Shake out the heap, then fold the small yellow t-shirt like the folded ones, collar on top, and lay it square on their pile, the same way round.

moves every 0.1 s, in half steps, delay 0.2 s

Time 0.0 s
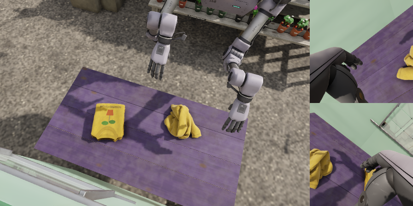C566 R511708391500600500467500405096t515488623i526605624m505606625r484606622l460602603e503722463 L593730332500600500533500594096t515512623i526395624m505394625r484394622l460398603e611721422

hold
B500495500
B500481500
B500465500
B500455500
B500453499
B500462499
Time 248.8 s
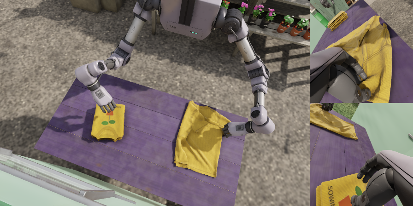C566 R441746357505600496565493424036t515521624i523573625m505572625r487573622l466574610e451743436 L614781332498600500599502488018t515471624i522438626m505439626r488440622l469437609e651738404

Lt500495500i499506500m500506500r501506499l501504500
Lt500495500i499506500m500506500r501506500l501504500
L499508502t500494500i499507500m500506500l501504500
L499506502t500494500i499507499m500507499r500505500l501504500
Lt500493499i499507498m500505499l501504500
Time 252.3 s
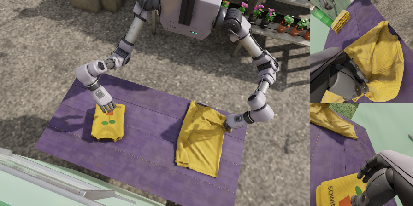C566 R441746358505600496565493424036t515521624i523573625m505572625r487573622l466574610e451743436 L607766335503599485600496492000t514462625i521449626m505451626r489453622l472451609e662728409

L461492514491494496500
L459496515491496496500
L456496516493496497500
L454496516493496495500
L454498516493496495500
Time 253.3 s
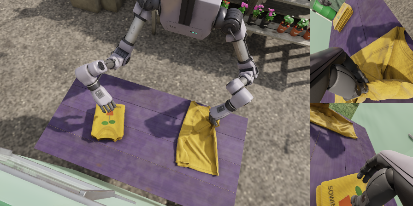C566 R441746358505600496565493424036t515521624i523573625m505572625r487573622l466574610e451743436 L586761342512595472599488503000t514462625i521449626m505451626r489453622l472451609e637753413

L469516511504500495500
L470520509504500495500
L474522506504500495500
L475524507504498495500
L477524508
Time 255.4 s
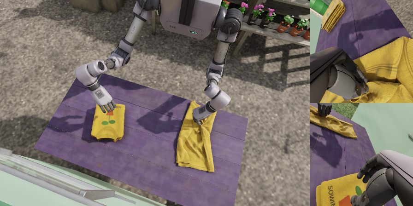C566 R441746358505600496565493424036t515521624i523573625m505572625r487573622l466574610e451743436 L568775347517596479599483502000t514462625i521449626m505451626r489453622l472451609e598765421

L500500500
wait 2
Lt506463480i498522489m500511493r500498500l500498500
Lt503482492i500506496m500498497r499489501l499495500
Lt501506499i501488500m500484499r499484501l496481501
Lt501516500i501486499m500480499r498483500l496480500
Lt501519501i502482499m500482500r499490499
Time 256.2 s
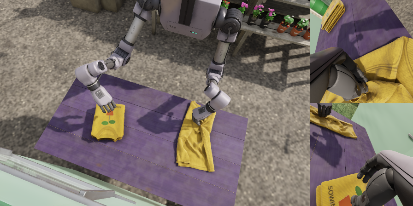C566 R441746357505600496565493424036t515521624i523573625m505572625r487573622l466574610e451743436 L568776347517596479599483502000t514460623i521446626m505446625r488444622l470445610e598765422

Lt500513501i501488500m500491500r499491499
Lt500504500i501495500m500498500
Ll500499500
Lt500499500
hold
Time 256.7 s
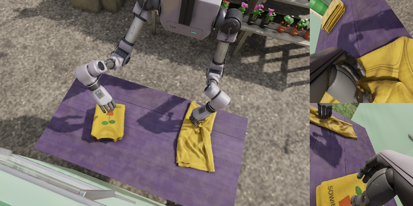C566 R441746358505600496565493424036t515521624i523573625m505572625r487573622l466574610e451743436 L568776347517596479599483502033t515477624i523429625m505429625r487430621l467430609e598765422

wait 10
L500494500
L500482500
L500470500
L500462500
L500462500
L500468500
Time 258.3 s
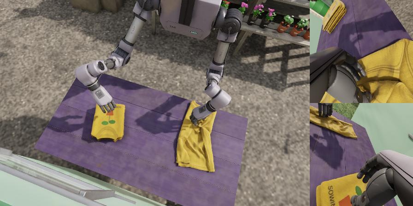C566 R441746358505600496565493424036t515521624i523573625m505572625r487573622l466574610e451743436 L568771347517596478599483502032t515477624i523430625m505430625r487429621l467429609e597765419

L503476497500502504500
L510482496503506508500
L523486492504508510500
L531488489503510512500
L538490488505510515500
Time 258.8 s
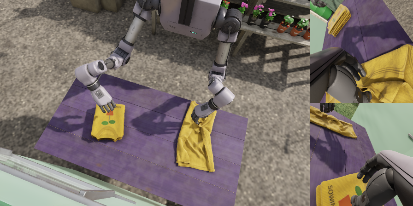C566 R440746358505600496565493424036t515521624i523573625m505572625r487573622l466574610e451743436 L569765347514597479599486500032t515477624i523430625m505430625r487429621l467429609e602763414

L542492487505510515500
L547494485503508512500
L547496485504506510500
L546498484502506510500
L539498484502506510500
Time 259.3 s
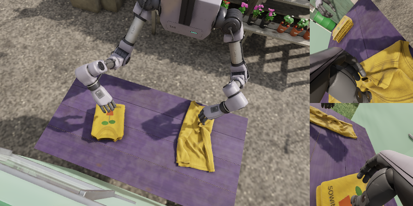C566 R441746357505600496565493424036t515521624i523573625m505572625r487573622l466574610e451743436 L580762343501598482600498491032t515477624i523430625m505430625r487429621l467429609e640749409

L528500490501504507500
L513500495
hold
hold
L500500500
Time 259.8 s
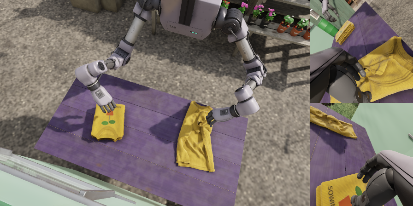C566 R441746357505600496565493424036t515521624i523573625m505572625r487573622l466574610e451743436 L587762341495598484599503487032t515477624i523430625m505430625r487429621l467429609e651741409

L503506503t500497500i500502500m500503500r500503500l501503500
L506516507503502499500t500493500i499505500m500506500r501506500l501507500
L509526510t500490500i499509500m500509500r501509500l501505500
L510532513505502498500t500496500i499506500m500504500r500504500l501505500
L510536513505502498500t500496500i500504500m500505500r500504500l501504500
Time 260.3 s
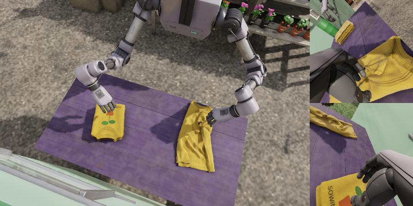C566 R441746357505600496565493424036t515521624i523573625m505572625r487573622l466574610e451743436 L587763341495599484599503487026t515474624i522432625m505433625r487432621l468432609e651741410

L506536511505504498500t500498499i500501500m500501500r500503500l501504500
L502536510505504498500t501487496i500505498m500503499
L500534506505502498500t500499500i500502500m500501500
L493528506t500495499i500503500m500502500
L489524506t501488496i499506498m500504499
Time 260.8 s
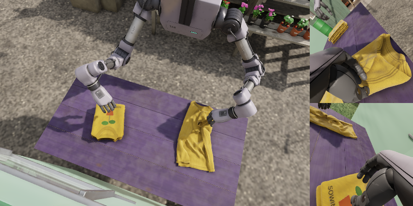C566 R441746358505600496565493424036t515521624i523573625m505572625r487573622l466574610e451743436 L589772345496599489599502484010t515465623i522439625m505439625r488440621l469439609e650744413

L487516505t500503501i500499500m500500501
L492508503i500497501
Lm500498501
Li500499501
hold
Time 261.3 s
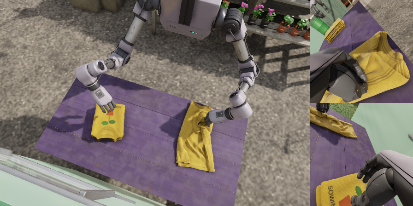C566 R441746358505600496565493424036t515521624i523573625m505572625r487573622l466574610e451743436 L587777346496599490599502484005t516462623i521442624m505441625r488440621l469439609e645748415

hold
L495500502
L490500504
L482500506
L480500507
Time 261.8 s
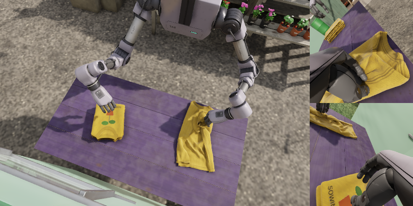C566 R441746357505600496565493424036t515521624i523573625m505572625r487573622l466574610e451743436 L586777346496599490599502484010t515466624i522441625m505440625r488440621l469439609e644749415

L476500510
L476500510
L474500511
L474500511
L472500510
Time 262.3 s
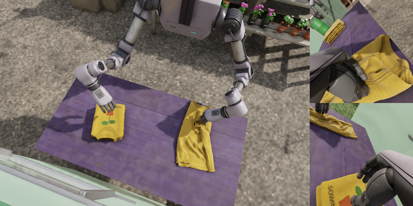C566 R441746358505600496565493424036t515521624i523573625m505572625r487573622l466574610e451743436 L581778348496599490599502484010t515466624i522441625m505440625r488440621l469439609e639753416

L472500510
L471500512
L471500512
L471500512
L471500512
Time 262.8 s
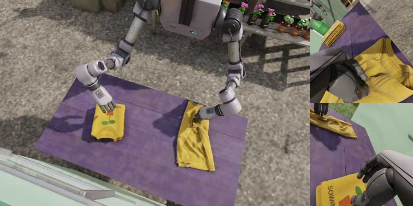C566 R441746357505600496565493424036t515521624i523573625m505572625r487573622l466574610e451743436 L574778351496599490599502484010t515466624i522441625m505440625r488440621l469439609e629758418

L471500512
L474500511
L475500509
L476500510
L476498510
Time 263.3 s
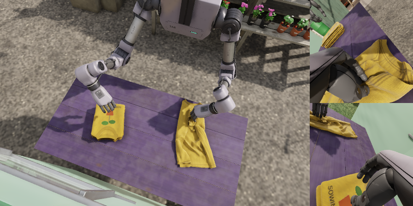C566 R441746358505600496565493424036t515521624i523573625m505572625r487573622l466574610e451743436 L567778354496599490599502484010t515466624i522441625m505440625r488440621l469439609e617763420

L479498509
L482500506
L485500505
hold
hold
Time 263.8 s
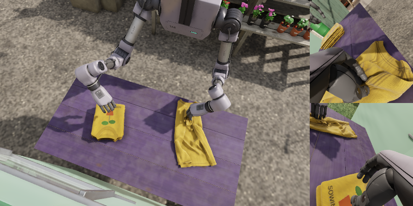C566 R441746358505600496565493424036t515521624i523573625m505572625r487573622l466574610e451743436 L561777356496599490599502484010t515466624i522441625m505440625r488440621l469439609e607765422

hold
hold
hold
hold
L500486500t500504500i500496500m500496500r500496500l499496500
L502470501t500507500i501493500m500493500r499493500l499493500
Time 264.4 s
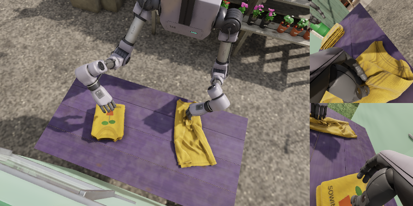C566 R441746358505600496565493424036t515521624i523573625m505572625r487573622l466574610e451743436 L560777356496599490599502484010t515466624i522441625m505440625r488440621l469439609e606765423

L505460498t500510500i501490500m500490500r499490500l498492500
L509460495t500510500i501490500m500490500r499491500l498491500
L517458490
L527458481m500497500
L538458471
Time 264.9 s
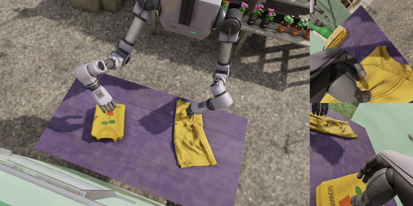C566 R441746358505600496565493424036t515521624i523573625m505572625r487573622l466574610e451743436 L562769356496599490599502484032t515477624i523429625m505429625r487429621l467429609e608764419

L545464465
L546474463502496501500
L547482461502492501500
L545488460499490502500
L546488458499488502500
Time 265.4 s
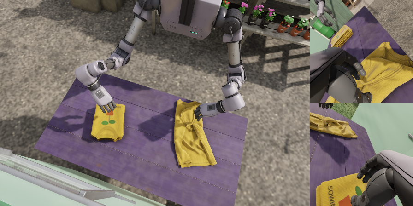C566 R441746357505600495565493424036t515521624i523573625m505572625r487573622l466574610e451743436 L572760348497600491599502486036t515479624i523427625m505427625r487428621l466427609e626755408

L546490457499488502500
L548490453499486502500
L545492454500486500500
L545494454502488501500
L544494451501488503500
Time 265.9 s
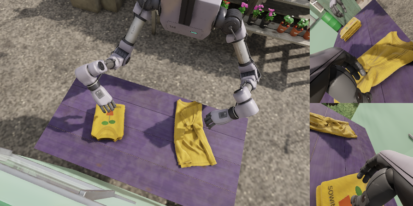C566 R441746357505600496565493424036t515521624i523573625m505572625r487573622l466574610e451743436 L585757336497599490600503497036t515479624i523427625m505427625r487428621l466427609e642744403

L544494451499488502500
L541496454500490500500
L539498454500490500500
L534498456500490500500
L533498458498490499500
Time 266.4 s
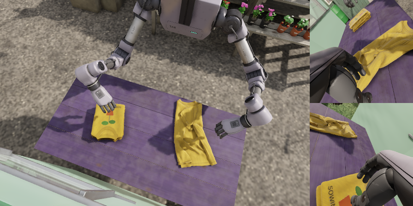C566 R441746358505600496565493424036t515521624i523573625m505572625r487573622l466574610e451743436 L596756324496600491600505507036t515479624i523427625m505427625r487428621l466427609e646737399

L531498463498492499500
L526500470500494500500
L514500482500496500500
hold
L500500500
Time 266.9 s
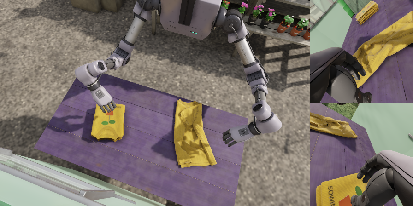C566 R441746357505600496565493424036t515521624i523573625m505572625r487573622l466574610e451743436 L604755314496599490599505515036t515479624i523427625m505427625r487428621l466427609e645734394

hold
L499500497t500502500i500498500m500498500r500498500l500498500
L491500490500498500500t500505500i500495500m500495500r500494500l499495500
L483502480502496501500t500508500i501492500m500492500r499491500l498492500
L475504472502496501500t500507500m500493500
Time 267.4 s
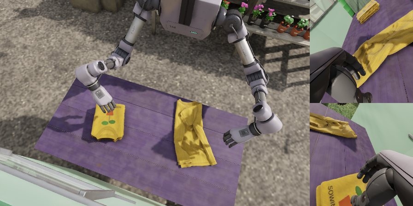C566 R441746357505600496565493424036t515521624i523573625m505572625r487573622l466574610e451743436 L604755313497599490599505515038t515480624i523426625m505426625r487427621l466426609e644734394

L470506468502496501500
L470508468502494501500
L471512466500492500500
L468516467500492500500
L466520466502492501500
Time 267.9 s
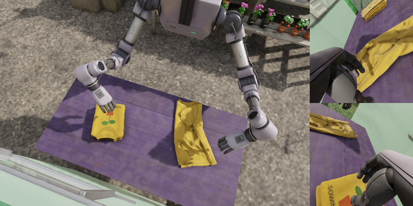C566 R441746357505600496565493424036t515521624i523573625m505572625r487573622l466574610e451743436 L597757306496600492598506520053t515487624i524419625m505419625r486418621l465419609e633737387

L469522470502492501500
L471526471502492501500
L474528474502492501500
L473530478502492501500
L474532480
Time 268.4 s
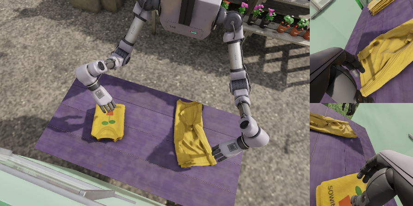C566 R441746358505600496565493424036t515521624i523573625m505572625r487573622l466574610e451743436 L588764297496600494596506528053t515487624i524419625m505419625r486418621l465419609e617737381

L477534484500498500500
L482538486
L489540491
L492540494
L497536497
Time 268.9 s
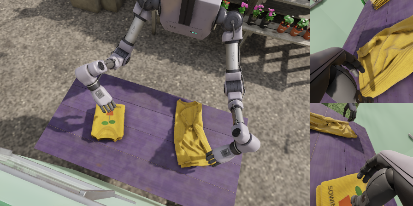C566 R441746357505600496565493424036t515521624i523573625m505572625r487573622l466574610e451743436 L583772293495600495595506530053t515487624i524419625m505419625r486418621l465419609e611737379

L501532498
L500526500
L500516500
hold
L500500500
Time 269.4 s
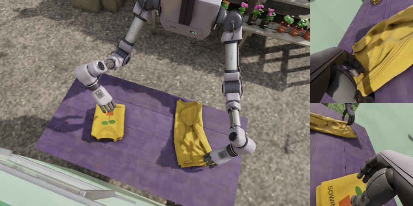C566 R441746357505600496565493424036t515521624i523573625m505572625r487573622l466574610e451743436 L582780293495600495595506530053t515487624i524419625m505419625r486418621l465419609e609738380

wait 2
Lt500495500i500503500m500504500r500503500l501504500
Lt500494500i500505500m500505500r500505500l501505500
Lm500505500l501505500
Lt500496500i500505500m500505500r500505500l501505500
Lt500497500i500505500m500505500r500505500l501505500
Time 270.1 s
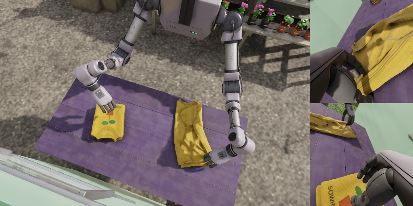C566 R441746357505600496565493424036t515521624i523573625m505572625r487573622l466574610e451743436 L582781293496600494595506530045t515483624i523423625m505422625r486422621l466423609e608738380

Lt500497500i500505500m500505500r500505500l501505500
Lt500497500i500505500m500505500r500504500l501505500
Lt500496500i500505500m500505500r500504500l501505500
Li500505500m500505500r500504500l501505500
Lt500496500i500505500m500505500r500504500l501505500
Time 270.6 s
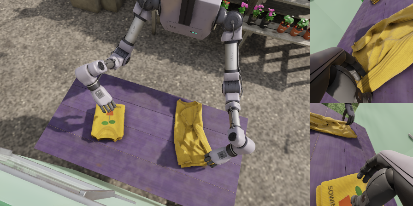C566 R441746358505600496565493424036t515521624i523573625m505572625r487573622l466574610e451743436 L582781293496600494595506530034t515479624i523430625m505430625r487429621l467430609e608738380

Lt500496500i500505500m500505500r500504500l501505500
Lt500496500i500505500m500506500r500504500l501505500
Lt500496500i500505500m500506500r500504500l501505500
Lt500496500i500505500m500506500r500504500l501505500
Lt500495500i500505500m500506500r500504500l501505500
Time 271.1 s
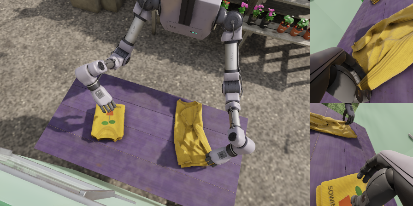C566 R441746358505600496565493424036t515521624i523573625m505572625r487573622l466574610e451743436 L582781293496600494595506530020t515473624i522438625m505438626r488435621l469438609e608738380

Lt500495500i500505500m500506500r500504500l501505500
Lt500495500i499505500m500506500r500504500l501505500
Lt500495500i499506500m500506500r500504500l501505500
Lt500495500i499506500m500506500r500504500l501505500
Lt500494500i499507499m500506499r500504500l501505500
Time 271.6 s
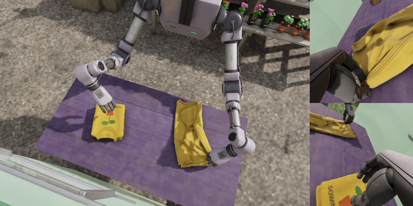C566 R441746357505600496565493424036t515521624i523573625m505572625r487573622l466574610e451743436 L582781292496600494595506530006t515467625i521445626m505447626r488441621l470446609e608738380

Lt500493500i499506499r500504500
Lt500492499r500504500
Lt501487496i499507497m500505497r501506500
Lt503472488i499516493m500509495r501507500
Lt505460479i498524489m500513493
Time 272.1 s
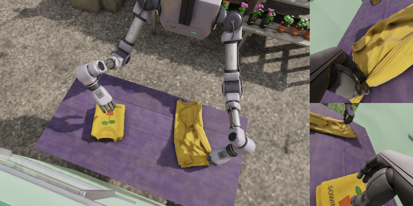C566 R441746357505600496565493424036t515521624i523573625m505572625r487573622l466574610e451743436 L582781293496600494595506530000t515465626i521448626m505450627r489447621l472451609e608738380

Lt506457476i498526487m500514492
hold
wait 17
L499490497
L495478496
L492472494
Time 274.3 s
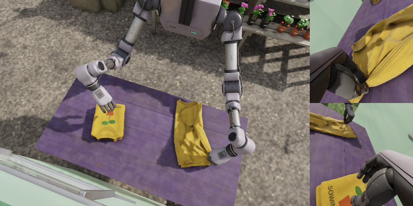C566 R441746358505600496565493424036t515521624i523573625m505572625r487573622l466574610e451743436 L582781293496600494595506530000t515463625i521449626m505451627r489453621l472451609e608738380

L490472493499502497500
L488474493500506496500
L485476494499508493500
L485480494498510490500
L484484497498512490500
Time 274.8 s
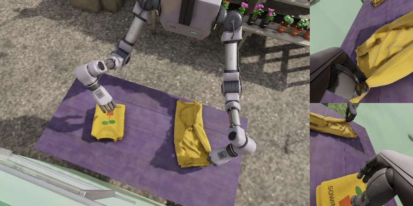C566 R441746358505600496565493424036t515521624i523573625m505572625r487573622l466574610e451743436 L580774291498600494596504527000t515463625i521449626m505451627r489453621l472451609e605735377

L484486497499510491500
L484490496499510491500
L486494496499508493500
L487498499498508495500
L493500501500504496500
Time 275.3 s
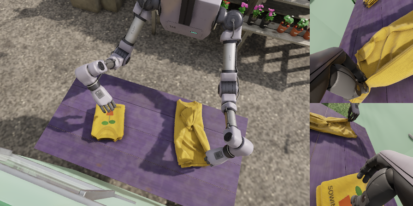C566 R441746358505600496565493424036t515521624i523573625m505572625r487573622l466574610e451743436 L576770290505600492598497519000t514463625i521449626m505450627r489453621l472451609e600732374

hold
hold
hold
hold
hold
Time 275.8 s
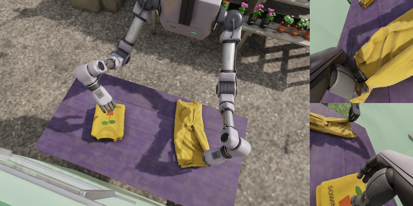C566 R441746357505600496565493424036t515521624i523573625m505572625r487573622l466574610e451743436 L575770290507599492599494516000t514463625i521449626m505450627r489453621l472451609e598732374

hold
L498500499500502500500
L494500498498502499500
L490500498497504497500
L489500500497504497500
L487500499497504497500
L486500498495504496500
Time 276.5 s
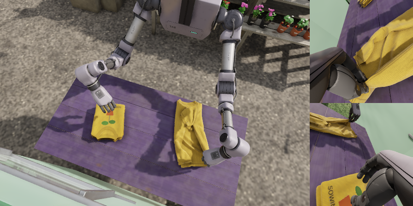C566 R441746358505600496565493424036t515521624i523573625m505572625r487573622l466574610e451743436 L574770290508599490599493514000t514463625i521449626m505450627r489453621l472451609e597731374

L484500497496504494500
L483500499496506494500
L481500499496506494500
L481500499495506496500i498526487
L479500498495504496500
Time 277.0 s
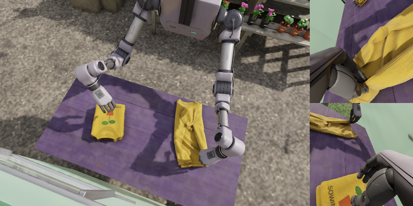C566 R441746357505600496565493424036t515521624i523573625m505572625r487573622l466574610e451743436 L570770289512598486599489510000t514463625i521449626m505450627r489453621l472451609e593731374

L479502498495504496500
L477504499496504498500
L477508499496504500500
L477512499496504500500
L477516499
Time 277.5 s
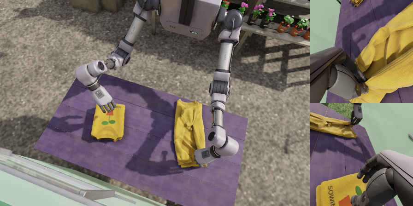C566 R441746358505600496565493424036t515521624i523573625m505572625r487573622l466574610e451743436 L564770288514597482599487507000t514463625i521449626m505450627r489453621l472451609e588731374

L481514499498502499500
L486514498497502501500
L489516500
L493518501
L494514500
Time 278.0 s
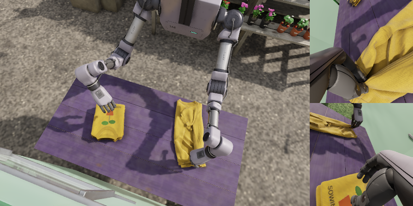C566 R441746357505600496565493424036t515521624i523573625m505572625r487573622l466574610e451743436 L559774288513597479599488505000t514462625i521449626m505450627r489453621l472451609e585731375

L496512498
L498508499
hold
hold
hold
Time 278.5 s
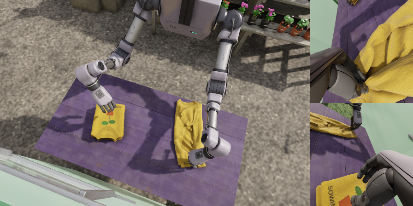C566 R441746357505600496565493424036t515521624i523573625m505572625r487573622l466574610e451743436 L558777288513597479599488505000t514462625i521449626m505450627r489453621l472451609e584732375

Lt506463480i498522489m500511493r500498500l500498500
Lt503481492i500507496m500499497r499492501l498493501
Lt502504499i501489500m500488500r498482501l497485501
Lt501514500i502484500m500485499r498481500l497484500
Lt501517501i502481500m500485499r499486500
Lt500512500i501489499m500490499
Lt500504500i500497499r500497500l499495500
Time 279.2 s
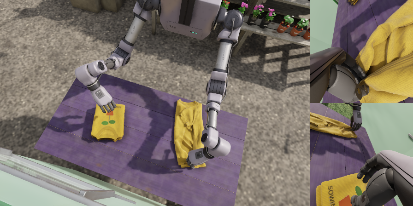C566 R441746358505600496565493424036t515521624i523573625m505572625r487573622l466574610e451743436 L558777288513597479599488505022t515472624i522434626m505435625r488434622l468435610e584732375

Lm500499501
Lt500499500
Lt500499500m500501500
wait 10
L498486499t500504500i500496500m500495500r500496500l499496500
L496472500t500506500i501494500m500493500r499494500l499494500
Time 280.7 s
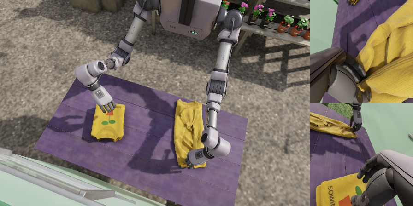C566 R441746358505600496565493424036t515521624i523573625m505572625r487573622l466574610e451743436 L558777288513597479599488505029t515475624i523431625m505432625r487431622l467430610e584732375

L496462500
L499460502
L509456504
L518454508
L530456511
